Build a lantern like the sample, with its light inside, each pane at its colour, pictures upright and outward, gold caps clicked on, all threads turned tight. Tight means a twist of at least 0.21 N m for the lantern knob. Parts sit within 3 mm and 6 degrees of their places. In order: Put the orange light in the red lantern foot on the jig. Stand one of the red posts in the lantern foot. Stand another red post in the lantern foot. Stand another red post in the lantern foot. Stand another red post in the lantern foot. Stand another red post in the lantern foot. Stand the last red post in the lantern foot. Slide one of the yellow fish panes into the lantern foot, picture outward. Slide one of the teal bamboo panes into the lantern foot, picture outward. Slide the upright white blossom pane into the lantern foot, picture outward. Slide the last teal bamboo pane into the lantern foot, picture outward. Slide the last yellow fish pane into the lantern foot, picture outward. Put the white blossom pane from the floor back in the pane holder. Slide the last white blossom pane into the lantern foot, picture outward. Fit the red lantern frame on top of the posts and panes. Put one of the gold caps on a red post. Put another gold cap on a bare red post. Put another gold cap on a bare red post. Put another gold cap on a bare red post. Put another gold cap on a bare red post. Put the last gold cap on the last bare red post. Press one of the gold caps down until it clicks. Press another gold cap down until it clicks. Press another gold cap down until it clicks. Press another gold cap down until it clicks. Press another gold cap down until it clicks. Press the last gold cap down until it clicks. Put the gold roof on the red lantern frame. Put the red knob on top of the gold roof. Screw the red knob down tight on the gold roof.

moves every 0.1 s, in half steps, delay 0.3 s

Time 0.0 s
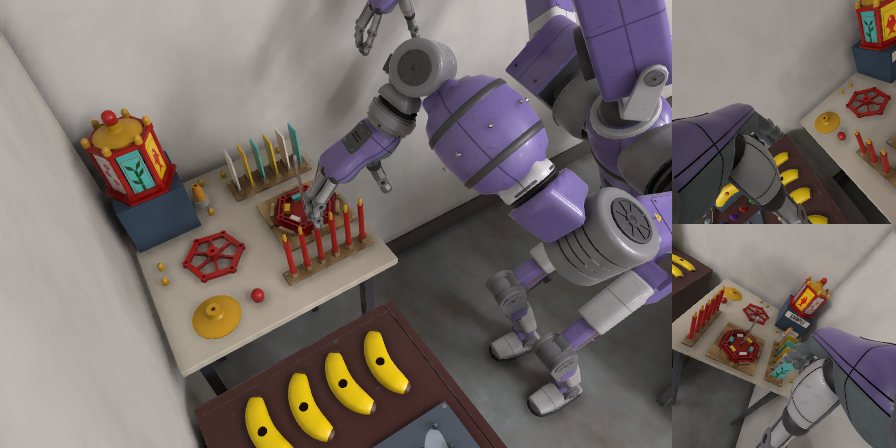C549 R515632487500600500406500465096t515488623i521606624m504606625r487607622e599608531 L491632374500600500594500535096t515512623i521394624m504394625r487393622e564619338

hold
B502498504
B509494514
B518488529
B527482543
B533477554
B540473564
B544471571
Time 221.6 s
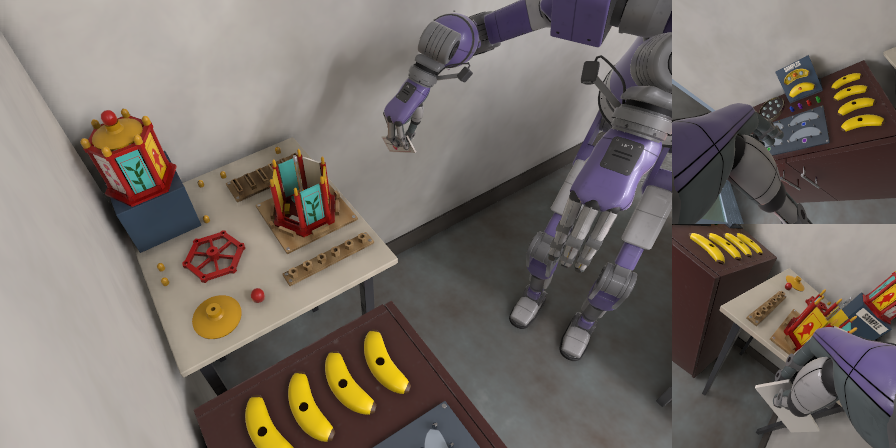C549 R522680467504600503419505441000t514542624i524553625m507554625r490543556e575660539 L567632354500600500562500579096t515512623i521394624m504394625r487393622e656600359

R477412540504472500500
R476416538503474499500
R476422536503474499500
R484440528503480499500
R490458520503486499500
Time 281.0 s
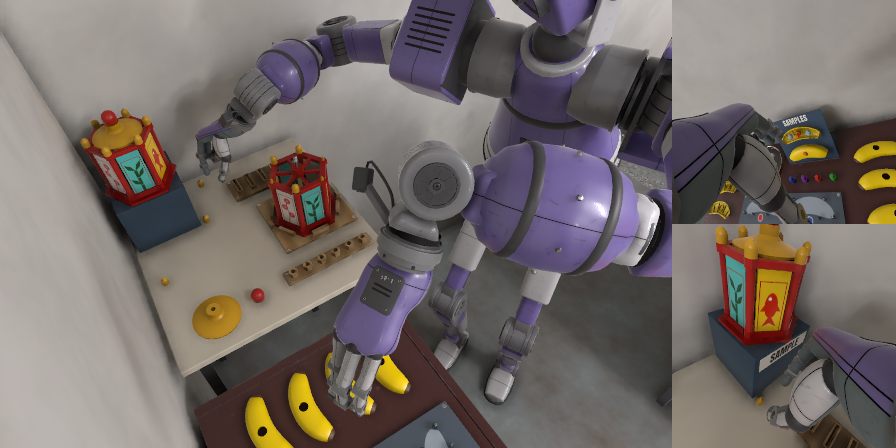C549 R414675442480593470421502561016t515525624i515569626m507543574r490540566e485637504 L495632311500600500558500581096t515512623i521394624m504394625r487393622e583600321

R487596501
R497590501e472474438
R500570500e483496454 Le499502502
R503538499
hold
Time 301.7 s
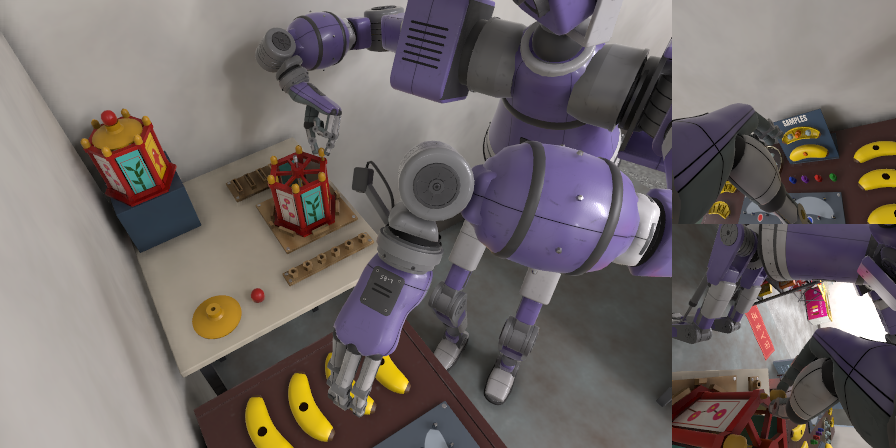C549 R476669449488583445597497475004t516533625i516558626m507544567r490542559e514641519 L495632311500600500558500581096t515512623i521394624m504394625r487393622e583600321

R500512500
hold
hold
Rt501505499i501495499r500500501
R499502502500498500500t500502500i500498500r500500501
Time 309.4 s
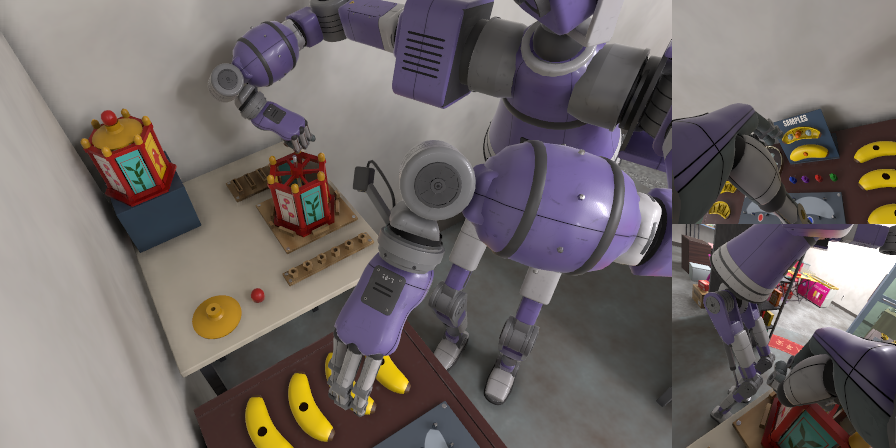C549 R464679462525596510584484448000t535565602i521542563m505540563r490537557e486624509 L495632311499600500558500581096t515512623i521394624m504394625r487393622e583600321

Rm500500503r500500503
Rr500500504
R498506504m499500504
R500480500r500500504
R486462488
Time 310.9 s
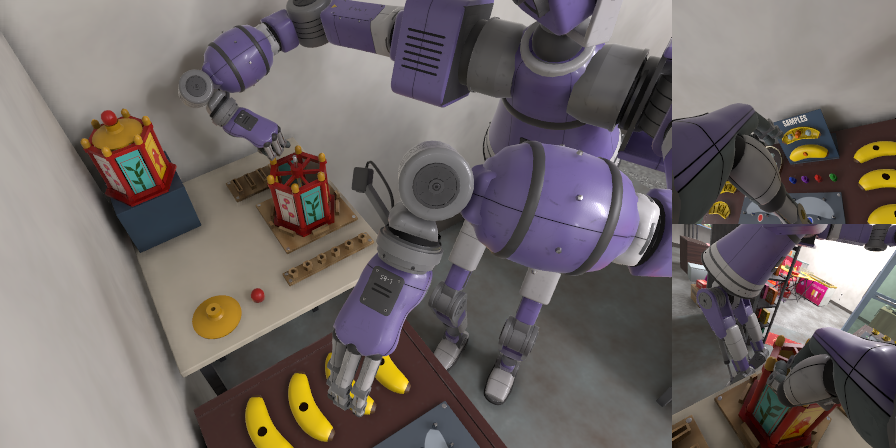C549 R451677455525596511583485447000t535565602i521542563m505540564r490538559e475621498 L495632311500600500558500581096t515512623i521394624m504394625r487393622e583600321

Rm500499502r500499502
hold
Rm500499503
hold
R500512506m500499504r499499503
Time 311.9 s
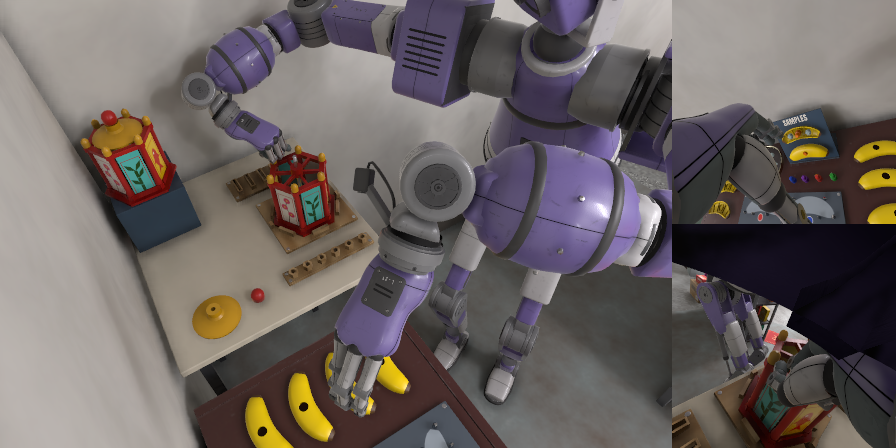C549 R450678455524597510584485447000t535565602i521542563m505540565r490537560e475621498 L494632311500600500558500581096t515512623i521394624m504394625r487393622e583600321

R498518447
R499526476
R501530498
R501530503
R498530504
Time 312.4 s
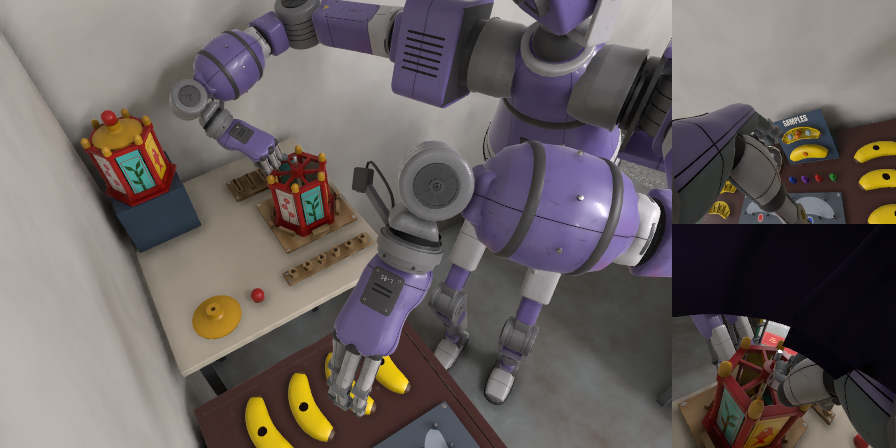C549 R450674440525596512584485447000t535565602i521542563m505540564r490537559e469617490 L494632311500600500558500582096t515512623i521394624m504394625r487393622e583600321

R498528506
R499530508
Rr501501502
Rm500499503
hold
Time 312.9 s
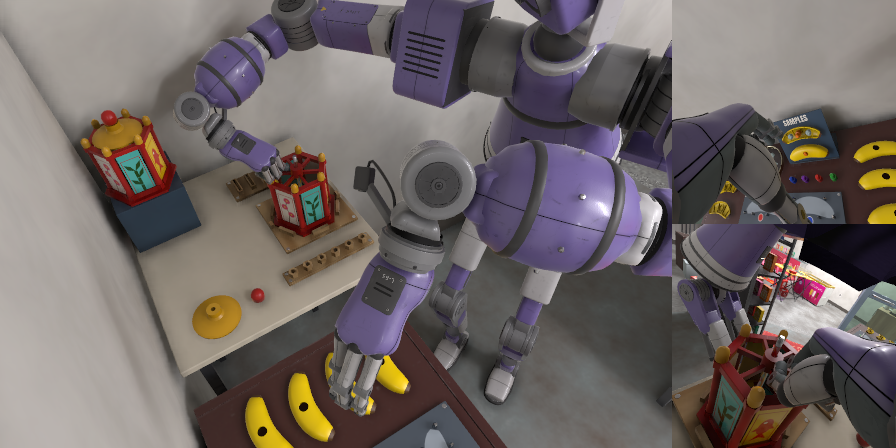C549 R450679439525596510584484447000t535565602i521542563m505541562r490537557e468617489 L495632311499600500558500581096t515512623i521394624m504394625r487393622e583600321

Rr500500503
R499522508m500499504
R500500506r500499503
R502474501r500499503
R509448493
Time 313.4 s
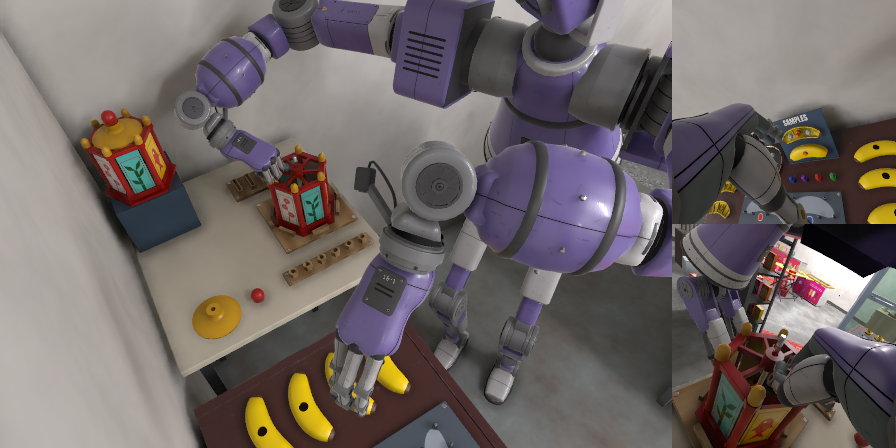C549 R450679439524597508584484448000t535565602i521542563m505540562r490538557e469617489 L495632311499600500558500581096t515512623i521394624m504394625r487393622e583600321

R521434487m500501499r500500499
R545454475m500501498
R562482465
R555518467
R535542478
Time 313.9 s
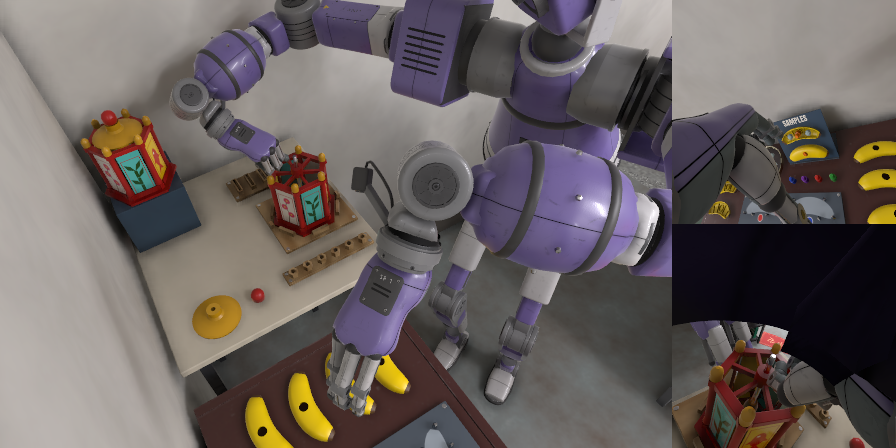C549 R452670438524596511584485447000t535565602i521542563m505540566r490537560e470618491 L495632311500600500558500581096t515512623i521394624m504394625r487393622e583600321

R518546488
R505536498
R501532503
R498530504
R498528504
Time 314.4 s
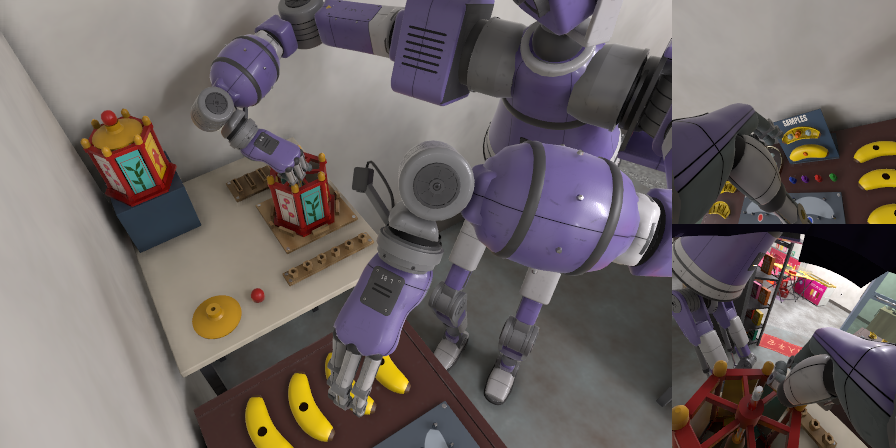C549 R464674431525596512584485447000t535565602i521542563m505540564r490537559e471619493 L495632311500600500558500581096t515512623i521394624m504394625r487393622e583600321

R500528506
R499528508
Rm500499502
Rm500499503r499500502
hold
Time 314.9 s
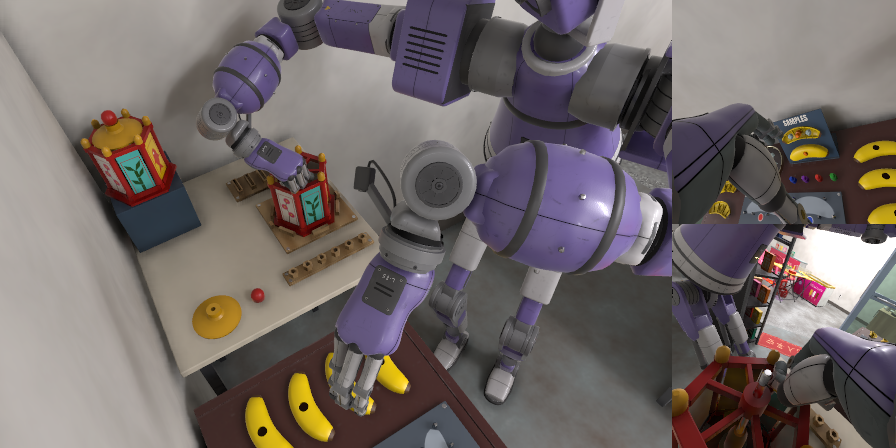C549 R464679431524596510584484447000t535565602i521542563m505541562r490538557e471619492 L495632311499600500558500581096t515512623i521394624m504394625r487393622e583600321

R500522506m500499504r499500503
R498500504r500500503
R504476502
R528460512m500500502
R551458528m500501499r500500499
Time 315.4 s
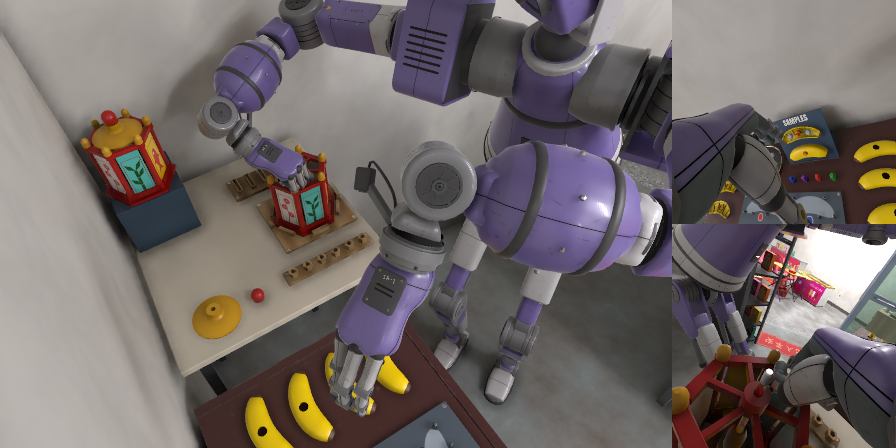C549 R464679431524597509584484448000t535565602i521542563m506540562r490538557e471619493 L495632311499600500558500581096t515512623i521394624m504394625r487393622e583600321

R563482537
R560506534e542518544
R536522522m500500499
R514528508
R501530503
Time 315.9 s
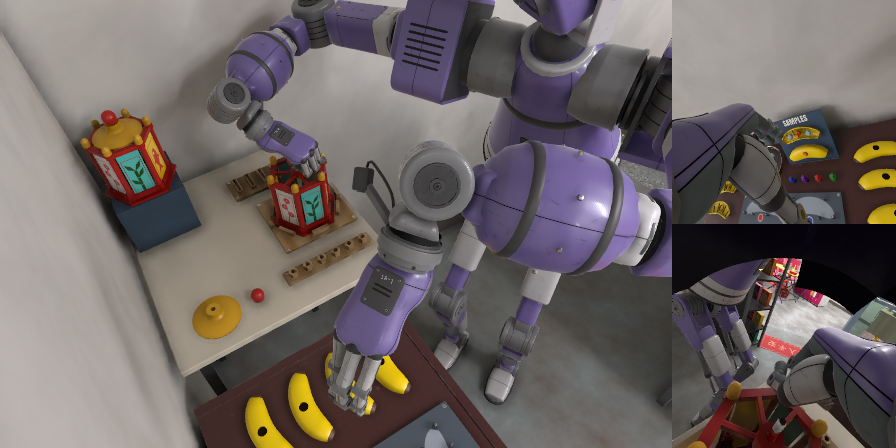C549 R473672436524596511583485447000t535565602i521542563m506540565r490538559e478624501 L495632311500600500558500581096t515512623i521394624m504394625r487393622e583600321

R497530501
R498528504
R500528506
R498526506r501500501
R496522505
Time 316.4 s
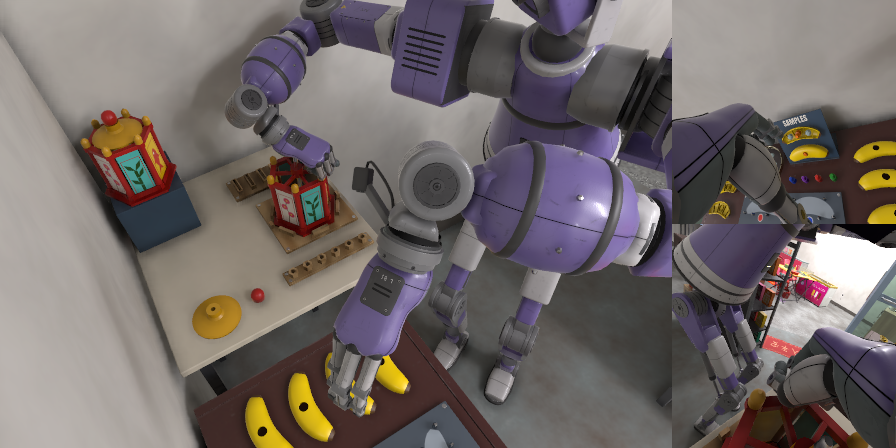C549 R477679439525596511583485447000t535565602i521542563m506540563r490538558e481624504 L495632311500600500558500581096t515512623i521394624m504394625r487393622e583600321

Rm500499503r501499502
Rr500499502
Rm499499504
R496524505r500499502
R496526505
Rm500499504r500499503
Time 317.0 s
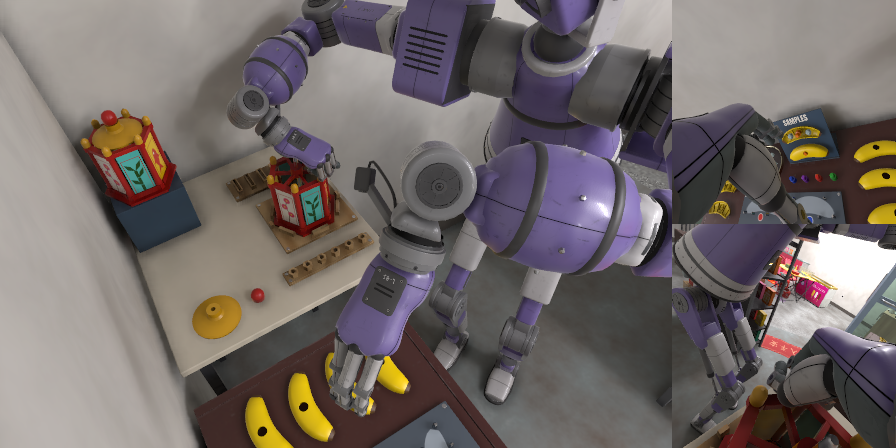C549 R477680439524597509584484448000t535565602i521542563m505540562r490538558e482625504 L495632311499600500558500581096t515512623i521394624m504394625r487393622e583600321

Rm500499505
R498526506
hold
R498522506
R498504506m500500505
R498484504r499500502
R499464502r499500500
R500448500m500500499r500500499
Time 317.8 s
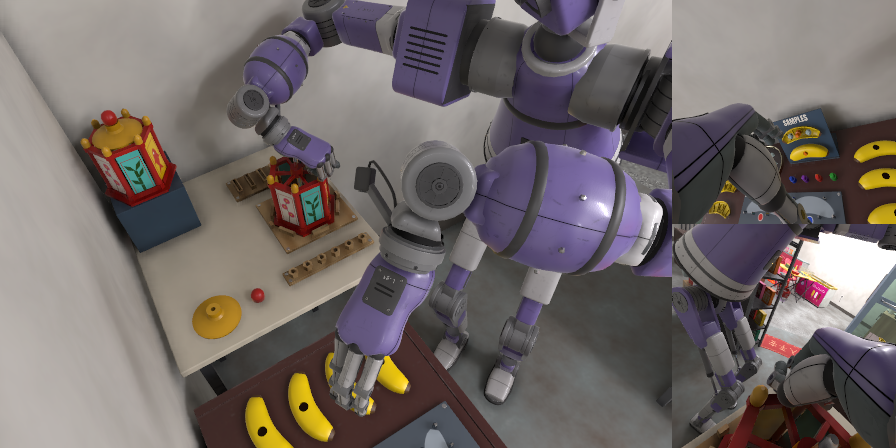C549 R477680440523597509584484448000t535565602i521542563m505540563r490537559e482625505 L495632311499600500558500581096t515512623i521394624m504394625r487393622e583600321

R500444500m500500497r500500498e501494503
R500450500e498492499
R500470500
R500492500
hold
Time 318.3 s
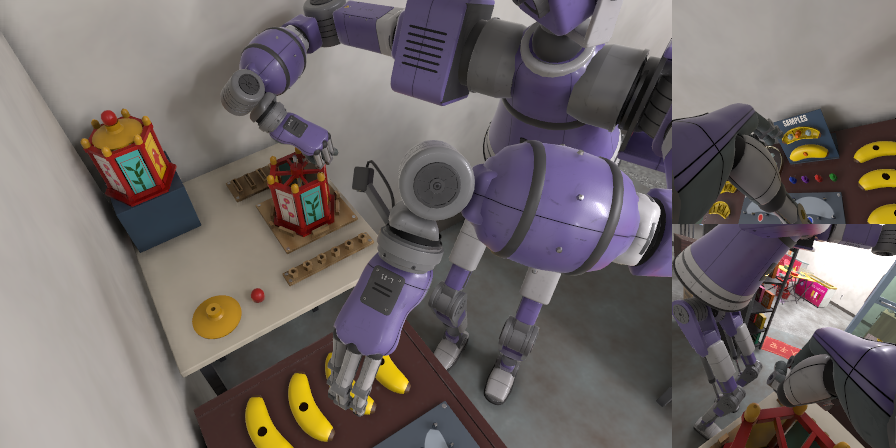C549 R477670440524596511583485447000t535565602i521542563m505540566r490537560e483625505 L495632311500600500558500581096t515512623i521394624m504394625r487393622e583600321

hold
Rt500499502i500498504
Rt499488511i499493523m500498511
Rt496466522i501511551m500511540r500501502
Rt490441521i504549558m500542557r501501504
Rt486446512i505565539m501565546r500502506
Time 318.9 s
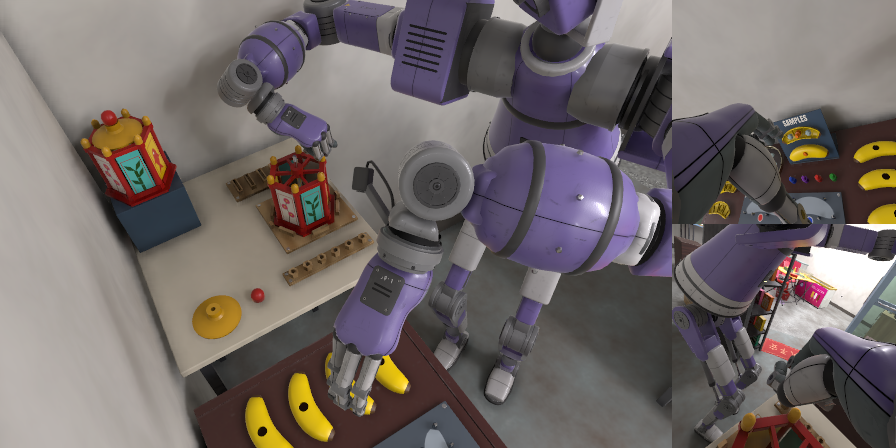C549 R477666440525596511583485447000t535565602i520541564m505540564r490537559e482625505 L495632311500600500558500581096t515512623i521394624m504394625r487393622e583600321

Rt485461501i502552510m501555521r500502506
Rt489476496i500525497
Ri500510497m500511499
hold
R498498499t499503501i500498501m500498500
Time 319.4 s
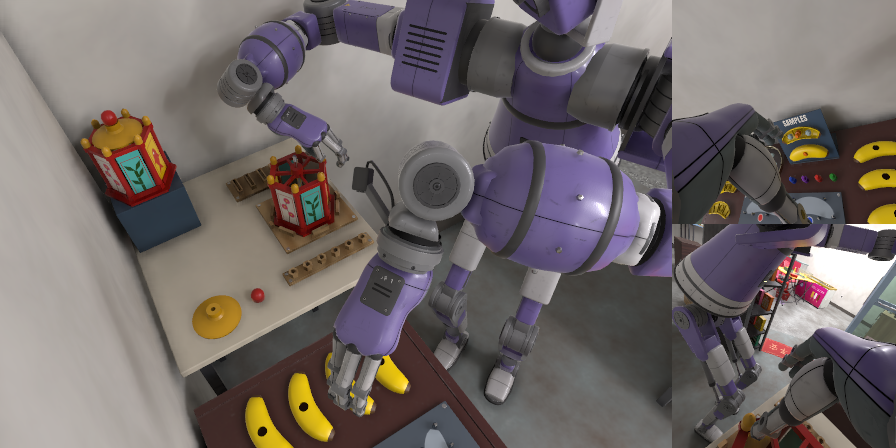C549 R477666440525596511583485447080t522501627i524596627m506596626r490539565e482625505 L495632311500600500558500581096t515512623i521394624m504394625r487393622e583600321

R494476493499508502500t499511501i500491501m500491500
R487452484498516504500t500515501i500488501m500488500
R470446464498524504500i500489500m500488500
R450452442498528506500t500509500i500490500m500488500
R437466428498530506500t500511500i500490500m500488500
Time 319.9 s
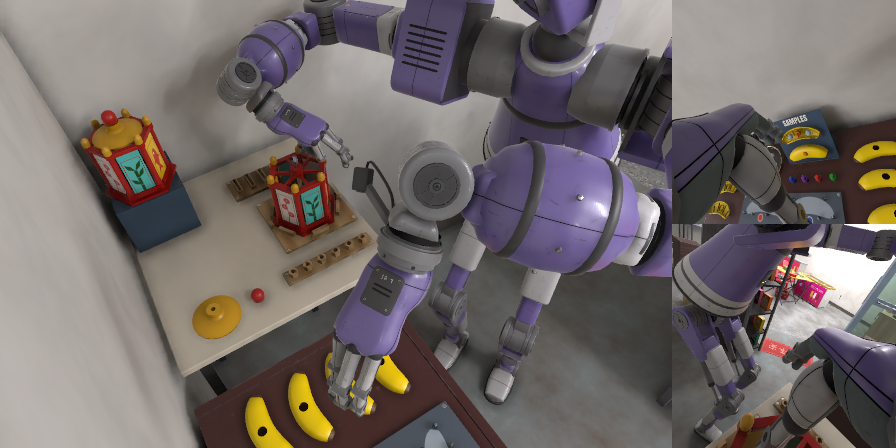C549 R477664440525596511582485445093t515493625i524601626m506602625r490540566e482625505 L494632311500600500558500581096t515512623i521394624m504394625r487393622e583600321

R432480424500532506500t500511500i500490500m500488500
R431490421500530506500t500504500i500491500m500495500
R430496419499530508500t500503500i500496500m500495500
R431500421499532508500t500499500i500500499m500499500
R433502422499532508500t500508499i500497499m500495499r500500499
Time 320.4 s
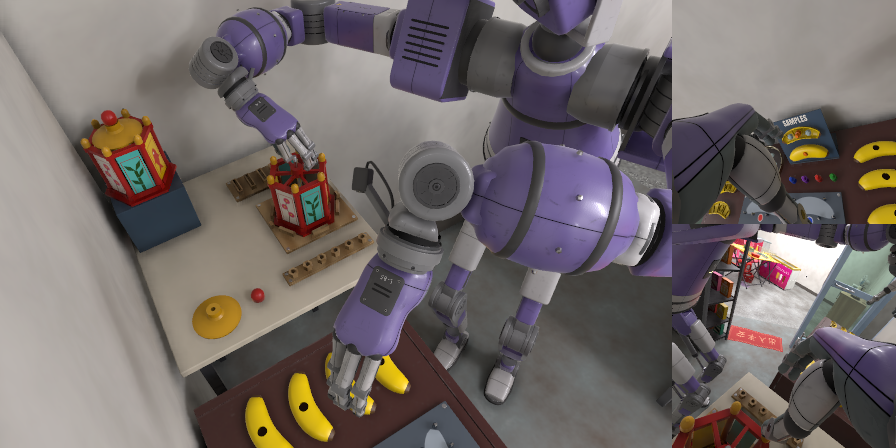C549 R463653424522597504567488426056t515512625i524583626m506582625r490540566e475620497 L494632311500600500558500581096t515512623i521394624m504394625r487393622e583600321

R432502419499532508500t499500500i500499500m500499500
R433504422501530509500t500504499i500497500m500497499
R431506421501530509500t500499500i500500501m500501500e472478436
R431514421501532507500r500500501e475486435
R433528422501532507500i500501500e478490432
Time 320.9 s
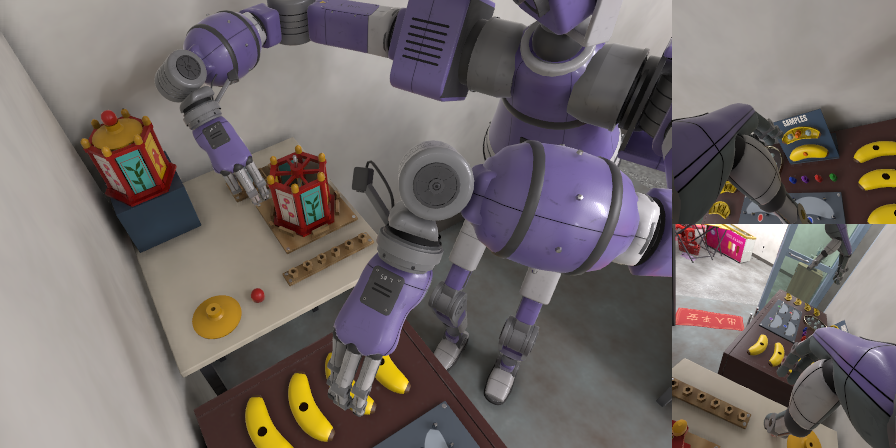C549 R445653403516599498544491410045t515517624i524577625m506577625r490540566e465612483 L495632311500600500558500581096t515512623i521394624m504394625r487393622e583600321

R438542426501532509500e481492436
R447564439503532508500e487502443
R457580452503530508500e493514456
R471596466503530508500
R481606479503532508500
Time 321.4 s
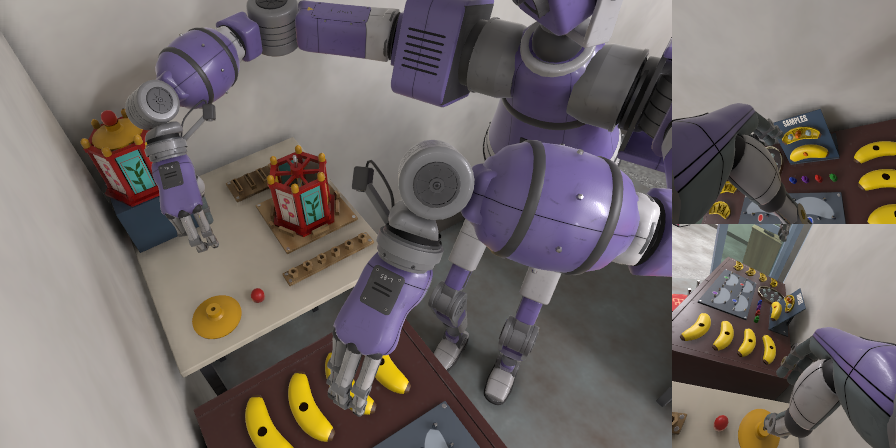C549 R426658382509599496517494402046t515516624i524578626m506578625r490540566e459607465 L495632311500600500558500581096t515512623i521394624m504394625r487393622e583600321

R491610490504532506500e497514481
R499608497504530506500
R501596503504526506500
R501576503502520505500
R501544503501512503500
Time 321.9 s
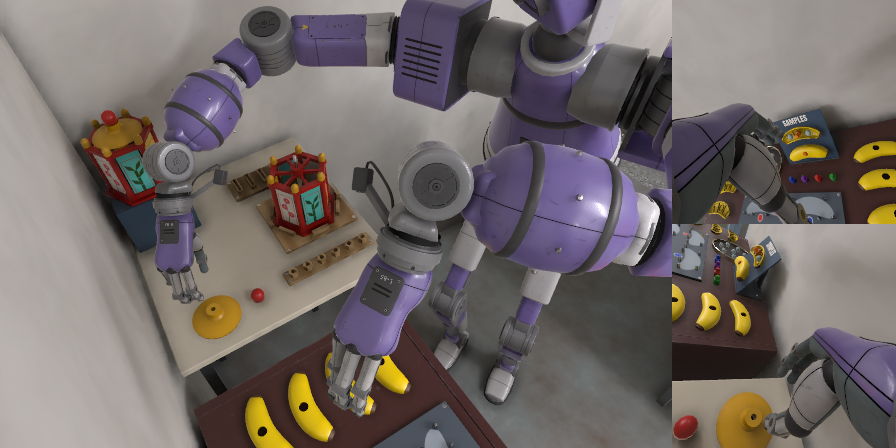C549 R419682373504600498489498401046t515516624i524578625m506578625r490540566e457611456 L494632311500600500558500581096t515512623i521394624m504394625r487393622e583600321

hold
R500502500
hold
R500502500t500502500i500498500m500499500
R501512503502500501500t500505500i500495500m500496500
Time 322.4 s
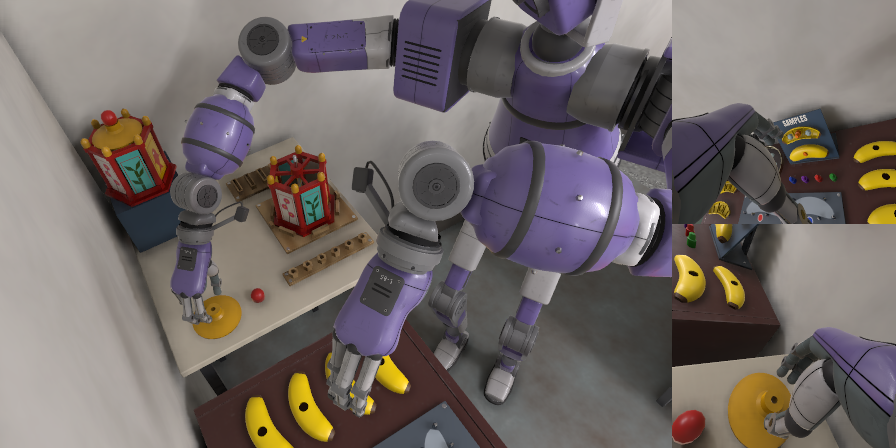C549 R419698373501600500473500404046t515516624i524578625m506578625r490540566e457613452 L494632311500600500558500581096t515512623i521394624m504394625r487393622e583600321

R501524503502502501500i500495500
R499526502t500504500i500495500m500496500
R499522502t500504500i500495500m500496500
R500512500t500504500i500495500m500496500
Rt500504500i500495500m501496500
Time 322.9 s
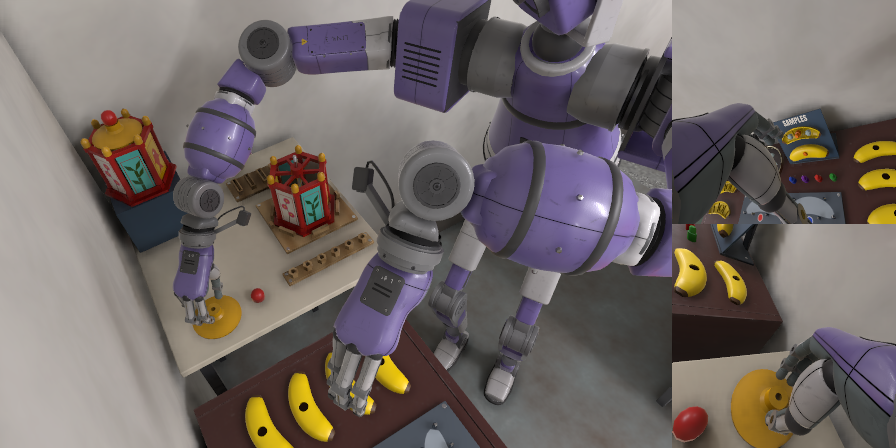C549 R419701374500600501473501404038t515521624i524573625m506574625r490540566e457614451 L495632311500600500558500581096t515512623i521394624m504394625r487393622e583600321

Rt500504500i500495500m501496500
Rt500504500i500495500m500496500
Rt500504500i500495500m500496500
Rt499500500i500499500m500496501
R500500500500498500500t500499500m500496501
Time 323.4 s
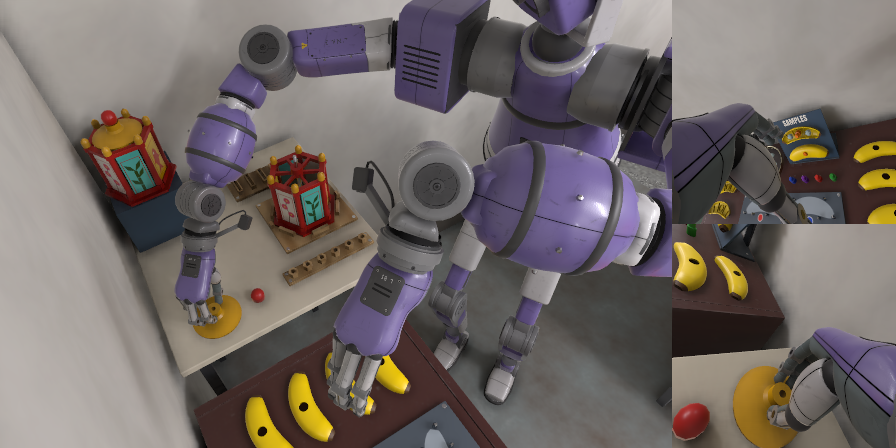C549 R419703374500600500473500404026t515526624i524566626m507568625r490540566e457616450 L495632311500600500558500581096t515512623i521394624m504394625r487393622e583600321

R500496500m500495500e500492496
R500482500t500506499i499496499m500499499r500500499e500478496
R501460498t501512497i499494498m500498498r500500498e500468504
R500436500500498500500t500510498i499496499m500499499r500500497e501466518
R499414502500496500500t501510498i500495499m500497499r500500497
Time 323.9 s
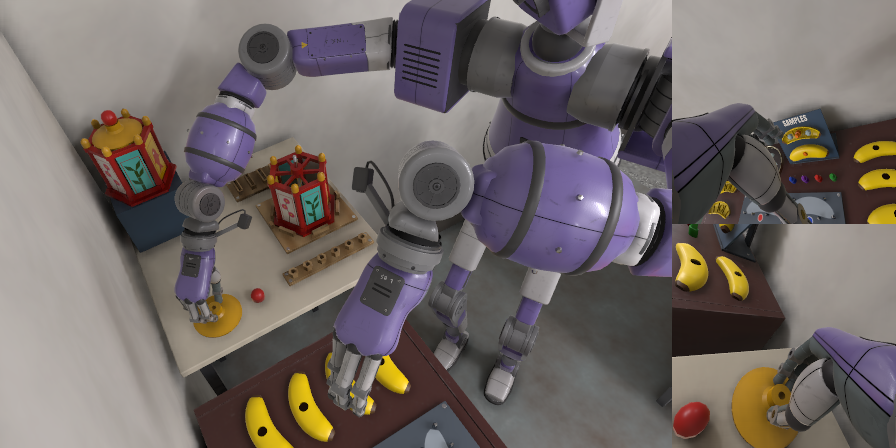C549 R419702374500600501474501404024t515525625i524564626m506563626r490540566e457615450 L494632311500600500558500581096t515512623i521394624m504394625r487393622e583600321

R499402502501494498500t501510498i499494499r500500497
R503396503501494498500t501510498i499493498m499495498r500500497
R507396509501494498500t501512497i499492498r500500497
R513402521501492498500t501513497m500494498r500500497
R520408534499492497500t501515496i499492498m500494498r500501497
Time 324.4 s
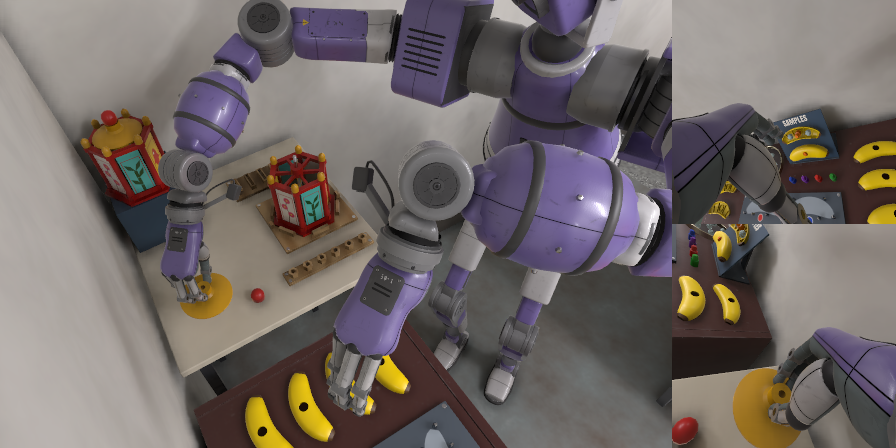C549 R419682374500600500477500403021t515528624i524564626m507564625r490540562e457606455 L495632311500600500558500581096t515512623i521394624m504394625r487393622e583600321

R531420550499494497500r500501497
R542434565501494498500i498492497
R548454577501492498500r500501498
R552472583501492498500
R554486588501492498500
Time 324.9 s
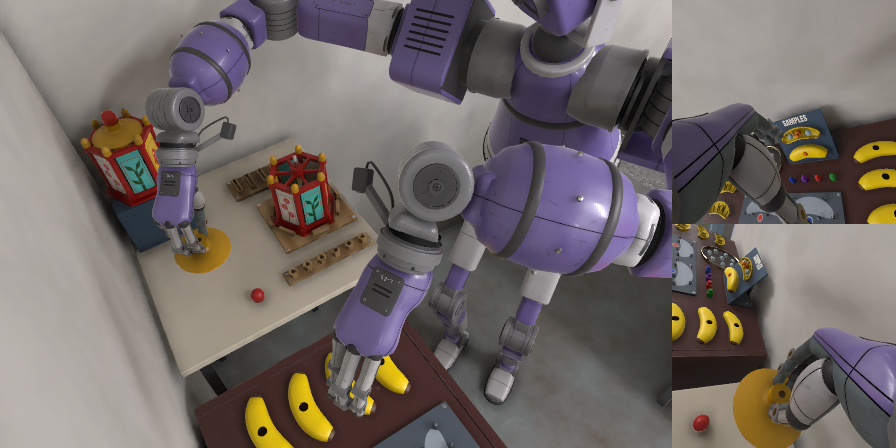C549 R425657383501600500483500402020t515528624i524563626m506563625r490541557e461600469 L494632311500600500558500581096t515512623i521394624m504394625r487393622e583600321

R555496590501494498500t502514496r500502499
R557500591501494498500e547608554
R557502591502492496500e552594546
R555502590502492496500
R556504589502492496500
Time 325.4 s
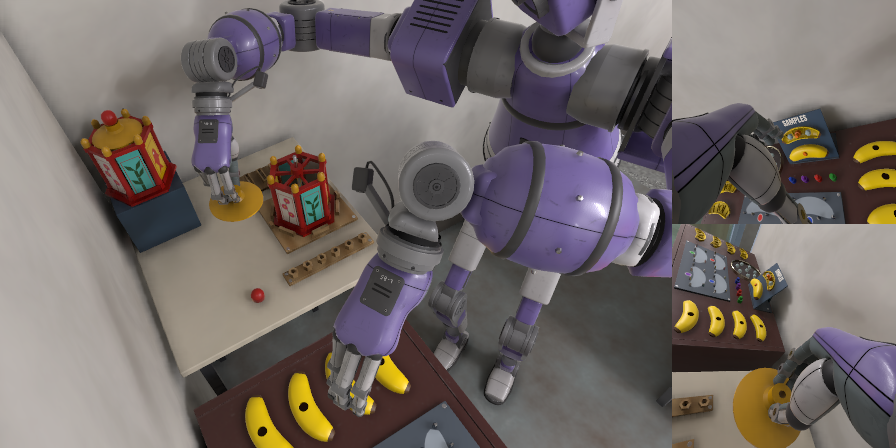C549 R439652405502600499489499401020t515528624i524563625m506563625r490543555e470621491 L494632311500600500558500581096t515512623i521394624m504394625r487393622e583600321

R554506588503494499500e562558534
R554510588503494499500e566548534
R550516582502492496500e565546527
R539524562e555538519
R526526541502496496500
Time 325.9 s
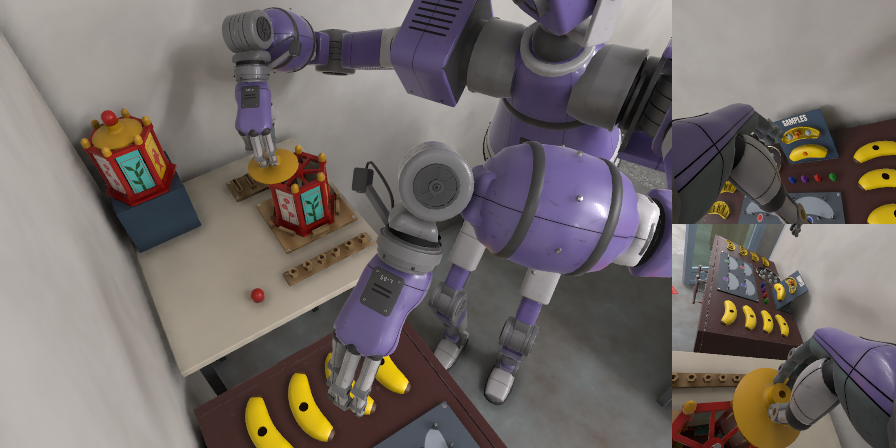C549 R454652429502600499495499400020t515528624i524563625m506563625r490544555e486644501 L494632311500600500558500581096t515512623i521394624m504394625r487393622e583600321

R511514520t501512497i499492498m500495498
Rt501511497i499493498m500496498
Rt501510497
hold
R500502500t501510498
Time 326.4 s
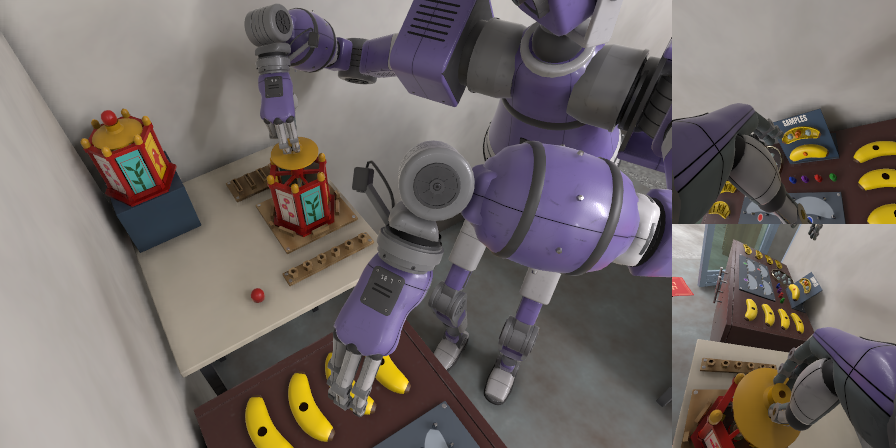C549 R462657441504600500499500400021t515528624i524563625m506563625r490544555e498653506 L495632311500600500558500581096t515512623i521394624m504394625r487393622e583600321

R497506501498500499500
R496512500496500498500
R496518500
R499528502
R500538500
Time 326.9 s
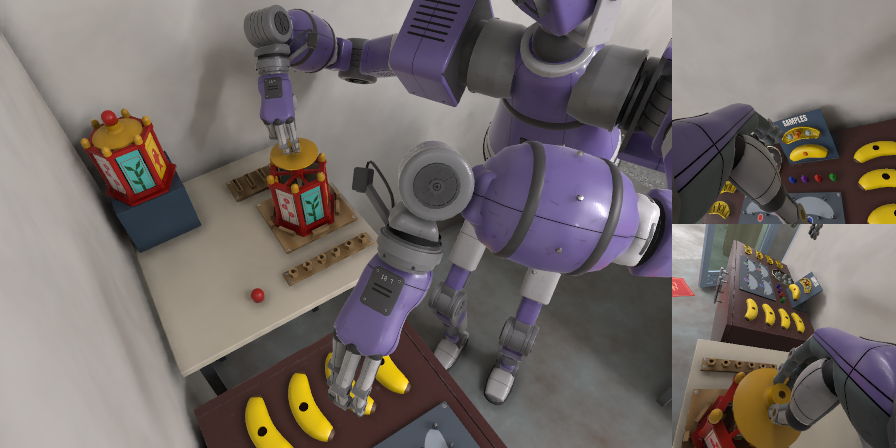C549 R461658441505600499499499400021t515527624i524563625m506563625r490544555e499653506 L495632311500600500558500581096t515512623i521394624m504394625r487393622e583600321

R500540500
R500534500
R500526500
R500516500
R500506500
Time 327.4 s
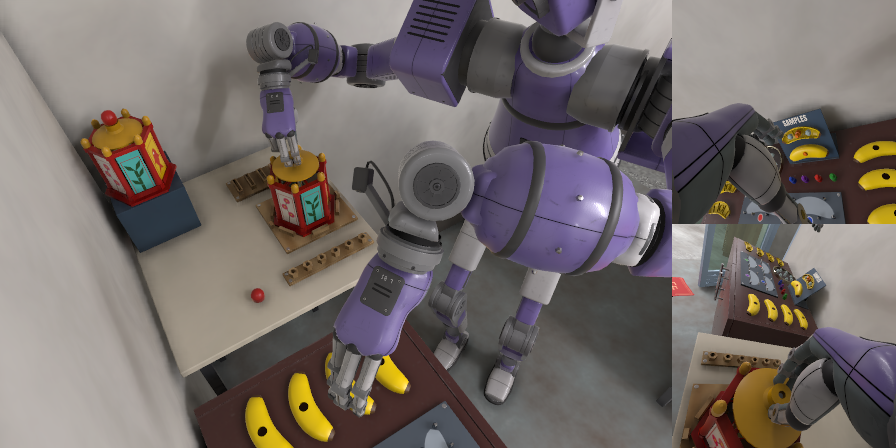C549 R461666441505600498499498400021t515527624i524563625m506563625r490544555e503656506 L495632311500600500558500581096t515512623i521394624m504394625r487393622e583600321

R500502500
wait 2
R500500500500498500500t500506499i499497500m500498500
Rt500501500i500499500m500499500
Rt500499500i500501500m500501500
Rt500498500i500501500m500502500
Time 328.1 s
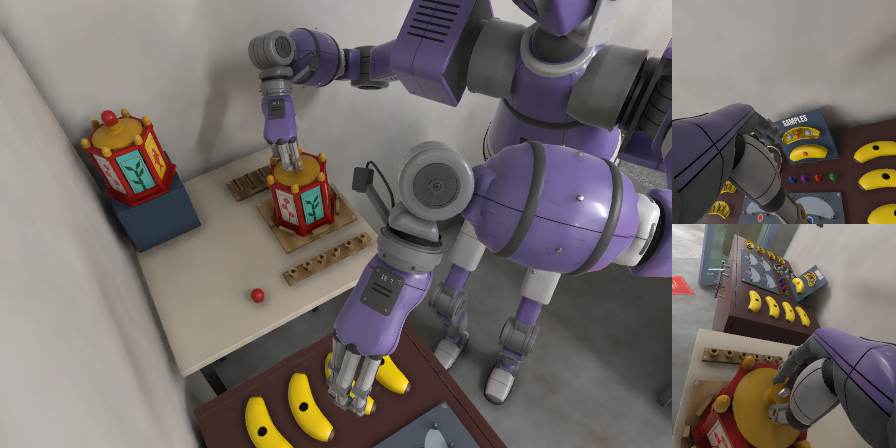C549 R461669441505600498499498400021t515527624i524563625m506563625r490544555e505658506 L495632311500600500558500581096t515512623i521394624m504394625r487393622e583600321

R500498500t500498500i500502500m500503500
R500490500t500498500i500503500m500503500
R500474500t500493500i500509500m500508500r500498503
R497462497t500491500i500512500m500511500r500497506
R478464476500498500500r500498507
R455474451500496500500r500498506
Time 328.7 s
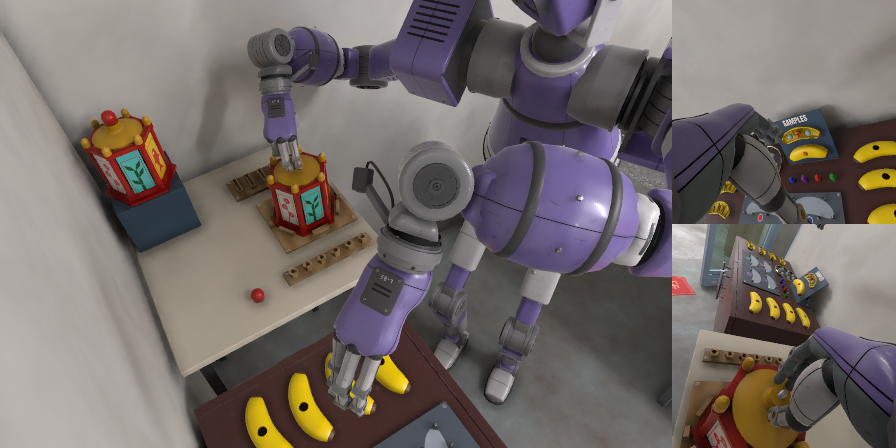C549 R461668441505600498500498400028t515524625i524567626m506567625r490544555e504657506 L495632311500600500558500581096t515512623i521394624m504394625r487393622e583600321

R440486431500494500500m500502500r500499505
R434498425499492502500
R437504417501492503500
R445504410500492504500
R458504402498492504500
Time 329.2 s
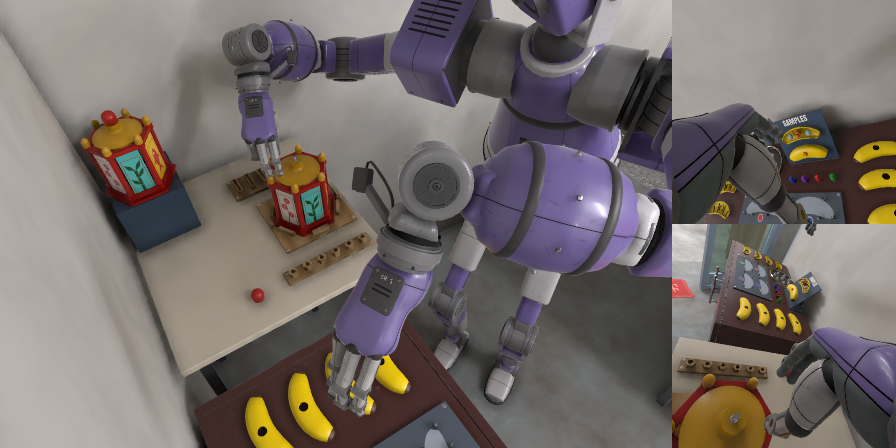C549 R451661430505600499503499400047t515515625i524578626m506577625r490540565e491649502 L494632311500600500558500581096t515512623i521394624m504394625r487393622e583600321

R471506399498492504500e441392460
R486510399498492504500
R496516401499492502500
R498540410499492502500e462378415
R499566424498494504500e470434412
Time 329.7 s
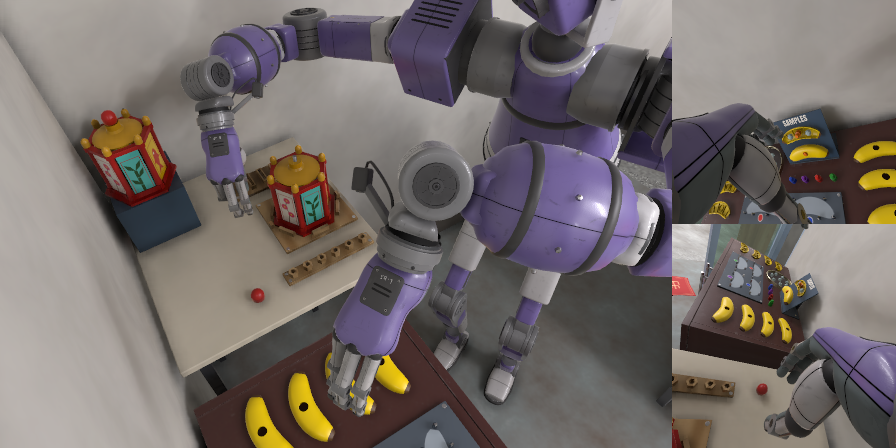C549 R439662405503600500511500401048t515515625i524578626m506578625r490540565e471627492 L494632311500600500558500581096t515512623i521394624m504394625r487393622e583600321

R501588446497492503500e476484427
R502600464497492503500
R501604481497492501500
R501604492499492502500
R501590498499494502500
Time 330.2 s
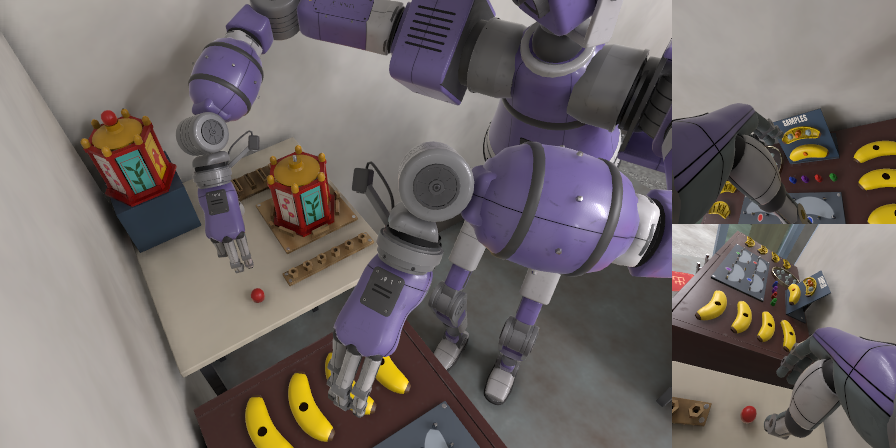C549 R439677385501600501519500402048t515515625i524578626m506578625r490540565e461601471 L495632311500600500558500581096t515512623i521394624m504394625r487393622e583600321

R500570500499496502500
R500538500
R502514501499498502500
hold
hold
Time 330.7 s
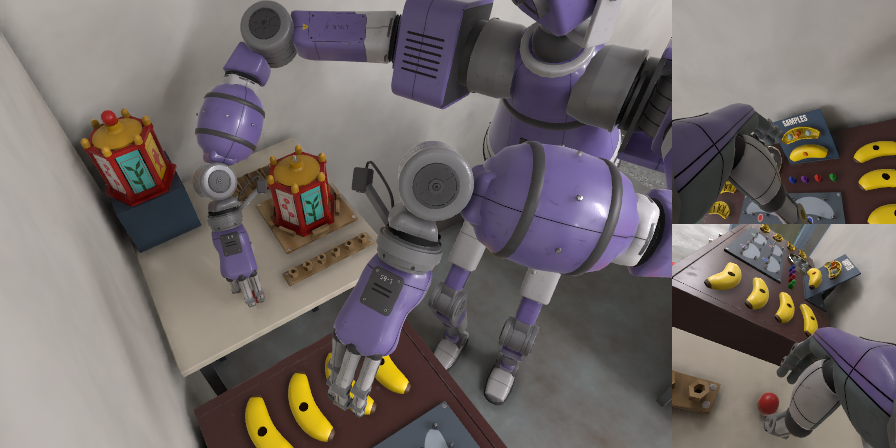C549 R439700383500600501525501403048t515515625i524578626m506578625r490540565e458610460 L494632311500600500558500581096t515512623i521394624m504394625r487393622e583600321

R499516502t500504500i500496500m500497500
R498530504t500506500i500494500m500495500
R498532504i500494500m500495500
R500524500498502499500t500505500i500494500m500495500
R500514500t500505500i500494500m500495500
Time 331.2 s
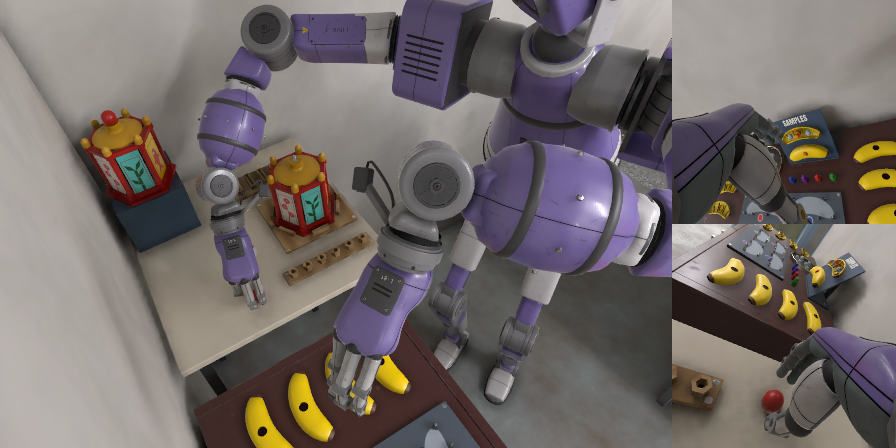C549 R439703383500600500525500403044t515517625i524576626m506576625r490540565e458611459 L495632311500600500558500581096t515512623i521394624m504394625r487393622e583600321

R500504500500500500500t500505500i500494500m500495500
R500500500t500505500i500494500m500495500
Rt500505500i500494500m500495500
Rt500506500i500493500m500495500
Rt500501499i500499499m500495500
